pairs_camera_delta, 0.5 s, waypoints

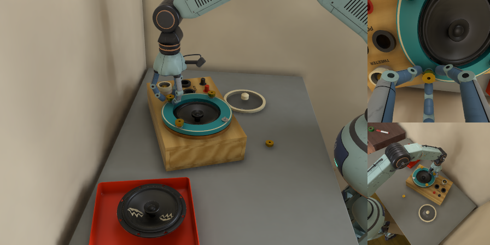R -40 -79 1073, 0 82 58, -48 50 -72, 31, tips 0 -23 147, 20 11 146, -20 11 146. Base. Camera 688, 1 -82 -58

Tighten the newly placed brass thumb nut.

rotation rx=+0.3 ry=-55.2 rz=-38.9 grip=-1 thumb thumb_x=+0 thumb_y=+0 thumb_z=+0 index index_x=+0 index_y=+0 index_z=+0 middle middle_x=+0 middle_y=+0 middle_z=+0 | base forward=+0 left=+0 turn_left=+0.0
